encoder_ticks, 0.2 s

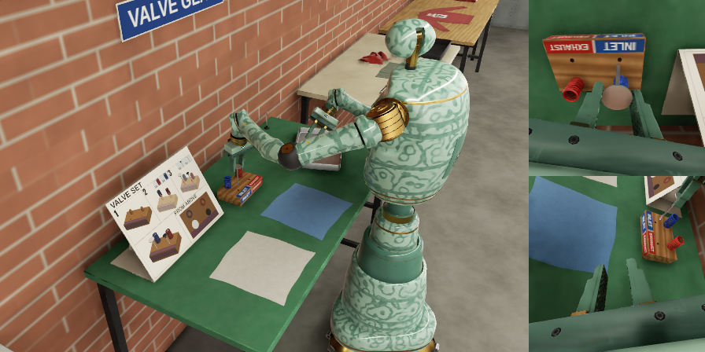R joints 22 21 -30 121 85 -91 141, 397 -15 198, 19 76 -61, 85 18 49, 26. L joints 65 29 -56 67 92 -107 48, 595 253 149, 13 -3 -99, 25 97 0, 34. Torso joints 405. Base. Camera -281 1623 1151, 40 -74 -54, -88 -48 0
2299,2291,1706,3427,3011,1012,3655,26,2787,2383,1412,2809,3093,828,2593,34,405,0,0,2048

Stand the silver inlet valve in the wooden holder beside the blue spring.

2298,2293,1707,3428,3013,1013,3654,26,2789,2381,1412,2806,3093,827,2592,25,405,0,0,2048
